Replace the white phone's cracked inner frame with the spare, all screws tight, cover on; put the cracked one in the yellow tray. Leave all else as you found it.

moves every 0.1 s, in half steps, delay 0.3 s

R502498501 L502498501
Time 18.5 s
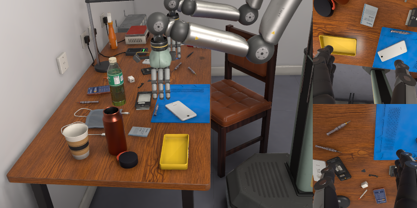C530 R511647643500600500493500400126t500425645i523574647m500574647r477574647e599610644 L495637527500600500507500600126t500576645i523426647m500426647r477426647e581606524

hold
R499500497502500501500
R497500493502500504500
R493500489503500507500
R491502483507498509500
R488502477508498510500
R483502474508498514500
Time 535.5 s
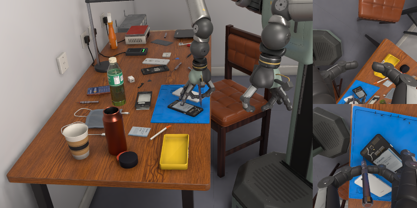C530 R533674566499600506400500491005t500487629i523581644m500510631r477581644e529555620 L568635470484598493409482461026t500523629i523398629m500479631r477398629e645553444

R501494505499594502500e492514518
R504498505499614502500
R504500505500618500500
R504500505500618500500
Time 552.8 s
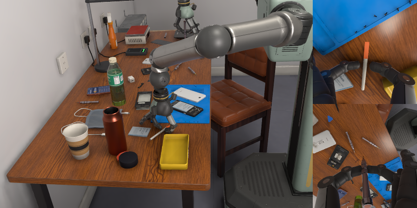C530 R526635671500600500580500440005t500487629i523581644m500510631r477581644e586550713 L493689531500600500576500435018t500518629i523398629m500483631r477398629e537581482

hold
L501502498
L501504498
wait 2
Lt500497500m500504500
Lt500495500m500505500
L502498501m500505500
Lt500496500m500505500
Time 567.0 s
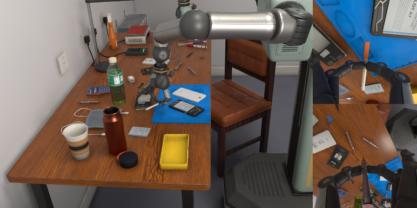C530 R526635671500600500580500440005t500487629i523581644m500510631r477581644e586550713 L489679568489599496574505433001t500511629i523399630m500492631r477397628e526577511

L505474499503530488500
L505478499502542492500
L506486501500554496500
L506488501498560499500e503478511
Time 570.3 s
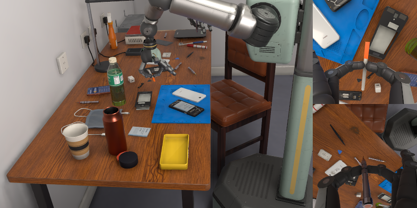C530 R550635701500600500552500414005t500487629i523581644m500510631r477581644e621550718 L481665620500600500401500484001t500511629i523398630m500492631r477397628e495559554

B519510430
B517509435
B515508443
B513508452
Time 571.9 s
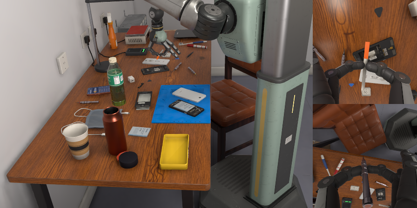C530 R586636721500600500514500401005t500487629i523581644m500510631r477581644e657550707 L488665673500600500405500532001t500511629i523398630m500492631r477397628e476558607

L426494484498560499500e486518489
L432498485498556499500e492516498
L435500487498552499500e495518504
L435502487496552500500e499516509
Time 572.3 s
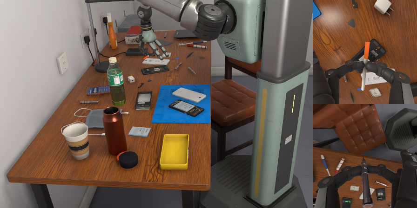C530 R586635721500600500514500401005t500487629i523581644m500510631r477581644e657550707 L473663671502600499426502568001t500511629i523398630m500492631r477397628e471561602

L436502486496554500500e503512514
L435502487497554501500e503512514
L435502487497554501500e506512517
L435502487497554501500e507516520
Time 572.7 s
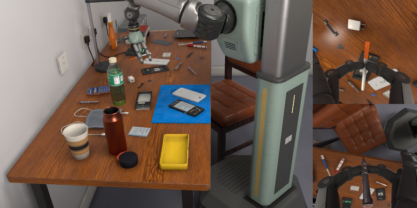C530 R586635721500600500513500401005t500487629i523581644m500510631r477581644e657550707 L456663668502600495463505593001t500511629i523398630m500492631r477397628e471564602

L436500486497552501500e506520522
L438504487497552501500e506524522
L443522487497550501500e505534526
L447544487497546501500e504548528
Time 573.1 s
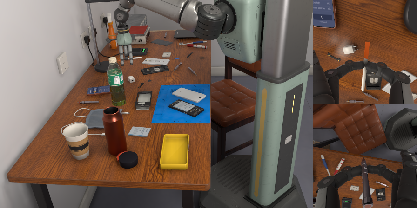C530 R586635721500600500513500401005t500487629i523581644m500510631r477581644e657550707 L444664666500600493498507600001t500511629i523398630m500492631r477397628e471567605

L449552488497542501500e504560528
L449552488499542502500e507564527
L449552488499542502500e507568527
L453548489499540502500e515566530
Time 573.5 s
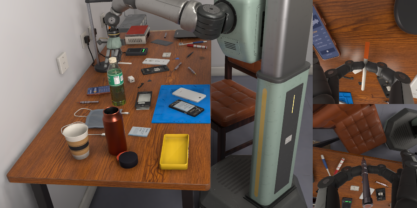C530 R586635721500600500513500401005t500487629i523581644m500510631r477581644e657550707 L431670664498600492533509594001t500511629i523398630m500492631r477397628e472576610

L475530492499524502500
L493508496
hold
hold
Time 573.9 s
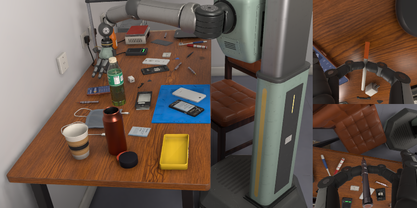C530 R586635721500600500513500401005t500487629i523581644m500510631r477581644e657550707 L420681662495599491559510580001t500511629i523398630m500492631r477397628e474587614

hold
hold
L503500495
hold
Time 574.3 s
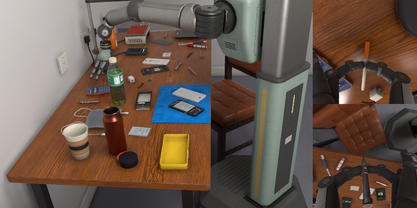C530 R586635721500600500513500401005t500487629i523581644m500510631r477581644e657550707 L420682662494599492560510580001t500511629i523398630m500492631r477397628e474587614

hold
hold
L504508498498502503500
L504516498495502504500
L505522496495500504500
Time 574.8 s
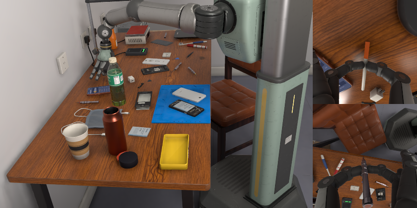C530 R586635721500600500513500401005t500487629i523581644m500510631r477581644e657550707 L420682662494599492560510580001t500511629i523398630m500492631r477397628e473587614

L505520496495500504500
L504514498
L502508497
L501508494
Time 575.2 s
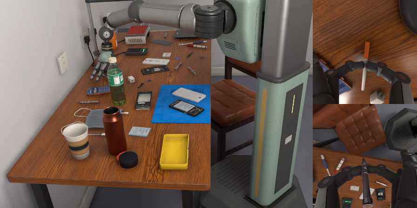C530 R586635721500600500513500401005t500487629i523581644m500510631r477581644e657550707 L420686662491599488560515579001t500511629i523398630m500492631r477397628e475590616

L503506495
L502502497
hold
hold
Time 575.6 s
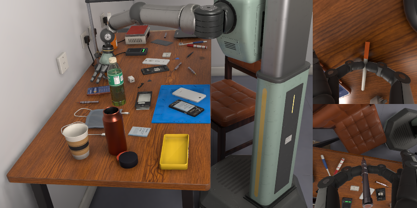C530 R586635721500600500513500401005t500487629i523581644m500510631r477581644e657550707 L420688662490599488560516578001t500511629i523398630m500492631r477397628e476592617

hold
Lt500491494i500499499m500516489
Lt500499500i500499500m500501500
Lt500501500m500499500
hold
Lt500501500i500501501m500499500
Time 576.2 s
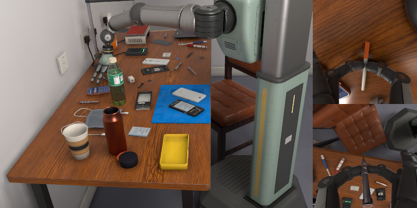C530 R586635721500600500513500401005t500487629i523581644m500510631r477581644e657550707 L420688662490599488560516578001t500511629i523399630m500492631r477397628e476592617

Lt500502500i500502502m500499500
Lt500506500m500495500
Lt500509499i500499499m500491499r500500501
Lt500508500i500498498
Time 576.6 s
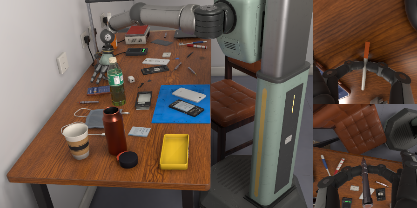C530 R586635721500600500513500401005t500487629i523581644m500510631r477581644e657550707 L420688662490599488560516579004t500513629i523400631m500490632r477397628e476592617

Lt500506500r500501501
Lm500498500
Lt500503501i500499499
hold
